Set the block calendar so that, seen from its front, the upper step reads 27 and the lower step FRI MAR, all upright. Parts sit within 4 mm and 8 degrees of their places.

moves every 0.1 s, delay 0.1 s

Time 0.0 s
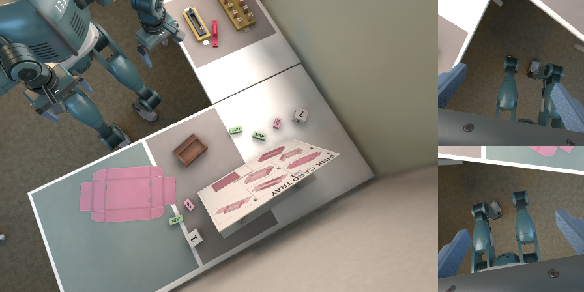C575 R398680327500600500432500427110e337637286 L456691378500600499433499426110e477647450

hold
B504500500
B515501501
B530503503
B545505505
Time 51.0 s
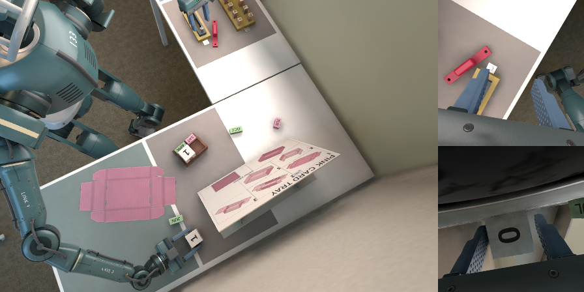C575 R483753233575539553442500582055e383696233 L485717426516597481428499431055e421672487

hold
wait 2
R500500500500500501493
R500500500500500501504
R500500500500500500500
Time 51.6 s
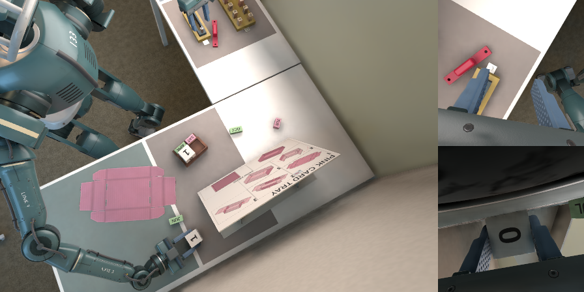C575 R483753233575539553442500582045e383696233 L485717426516597481428499431055e421672487

hold
hold
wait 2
R500494500
R500487500
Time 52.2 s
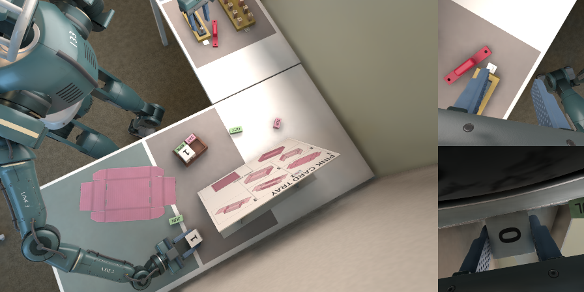C575 R483753233575539553442500582045e383696233 L485717426516597481428499431055e421672487

R500476500
R500468500
R500472500
R500481500
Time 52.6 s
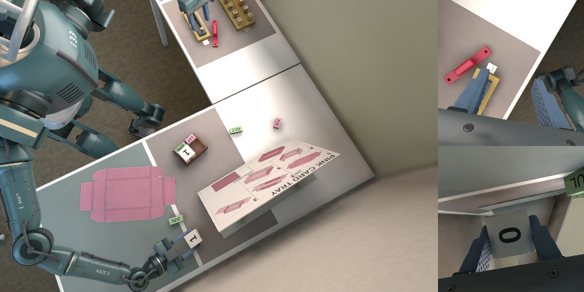C575 R483744233575539553442500582045e380691231 L485717426516597482428499431055e421672487

R500491500
R500496500
hold
hold
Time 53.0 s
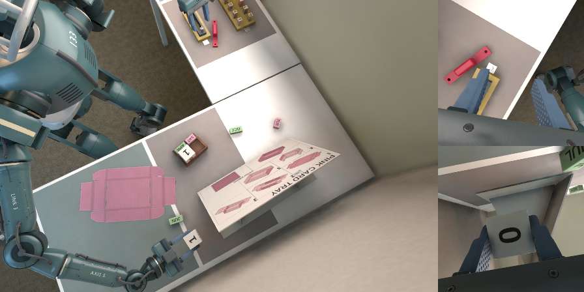C575 R483739233575539553442500582045e378688230 L485717426516597481428499431055e421672487

B502502496
B507507486
B515514470
B523522454
B530528442
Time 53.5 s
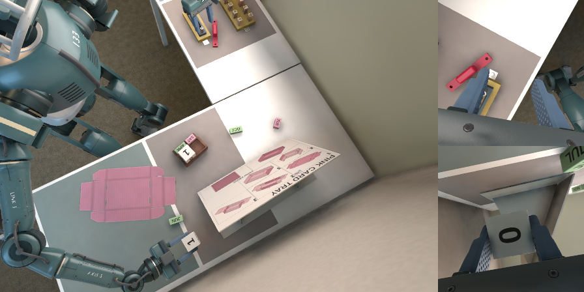C575 R481739230577539550445500584045e377688231 L490717423516597481425499433055e429672487

B534531434
B535532432
B535531433
B532529438
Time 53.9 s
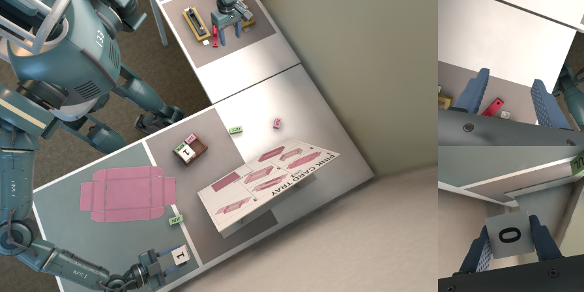C575 R473739219585539536461500592045e369688239 L516717407512597478415499448055e467672481

B527524447
B519518461
B511510477
hold
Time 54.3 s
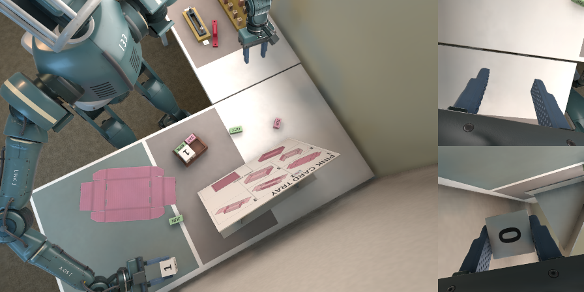C575 R464739211589539522476500597045e364688246 L536717389508597477408499462055e498672470

hold
hold
hold
hold
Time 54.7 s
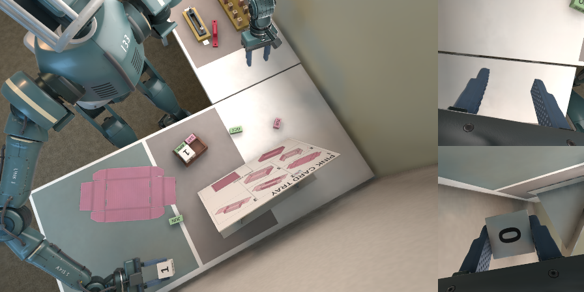C575 R462739210590539521477500597045e364688247 L536717387508597477407499463055e501672468

hold
R501497504498500503500
R502492508495500506500
R503484516492500509500
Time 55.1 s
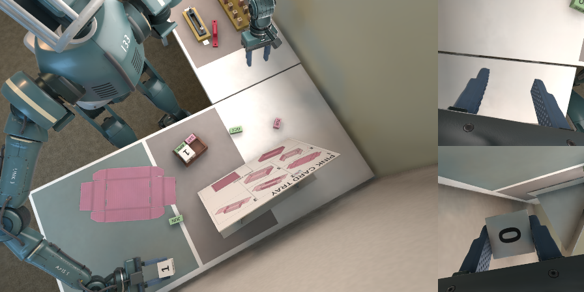C575 R463739211589542520477501597045e363687246 L537717387508597477407499463055e501672468

R504478524490499512500
R506471532490499513500
R508468538490498514500
R509466542490498514500
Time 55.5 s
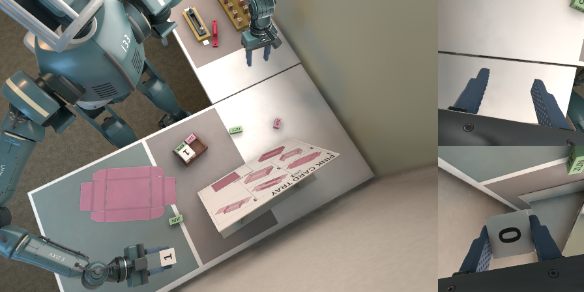C575 R465729222580558514476511596045e358677246 L537717387508597477407499463055e501672468

R509467542490498514500
R510467543490498514500
R509470542491498515500e519463501
R509477541491498515500e525463502
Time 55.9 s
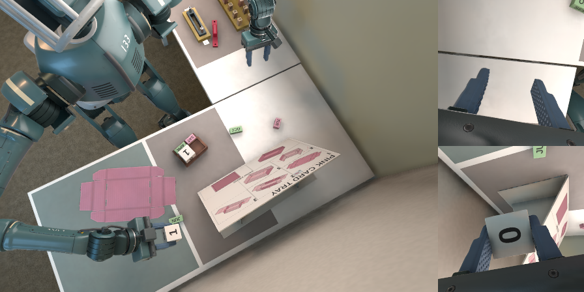C575 R468716240566575506469519593045e359662247 L537717387508597477407499463055e501672468

R509483542491497515500e530466503
R509491542492497515500e535468505
R509494543492497515500e541468508
R509498543492496515500e545469512
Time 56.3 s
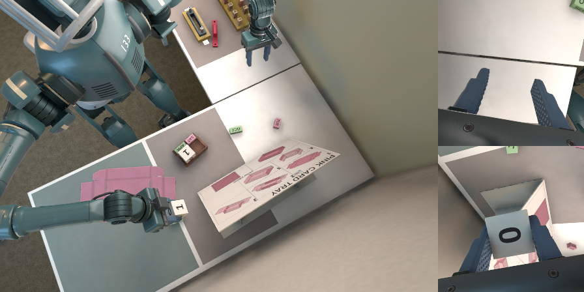C575 R472710257548588498461523589045e371648248 L537717387508597477407499463055e501672468

R509498544493496515500
R509498542494496515500
R509499543494496515500
R509504542494496515500
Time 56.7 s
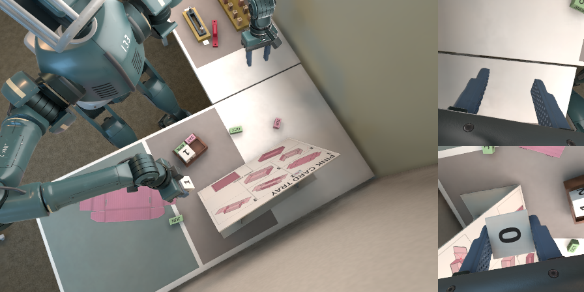C575 R476709275528595491451523584045e390636254 L537717387508597477407499463055e501673468

R509509542494496515500
R509516543494496516500e556495532
R509523543495496516500e557502535
R509527543495496516500
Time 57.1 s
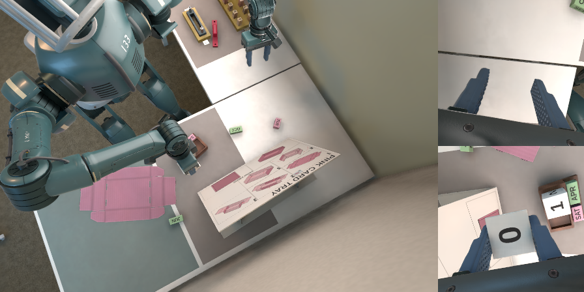C575 R479714292507598483442518580045e412632266 L537717387508597477407499463055e501673468

R509529543496495516500
R508530539496495516500
R507531533497496516500
R505534525497497514500
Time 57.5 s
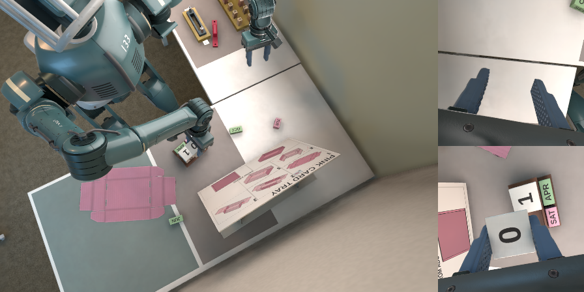C575 R483726309485596476434508575045e434638281 L537717387508597477407499463055e501672468

R503534517498497512500e526535522
R502528509499498507500e517533510
R501518503499499503500e507522501
R500509500
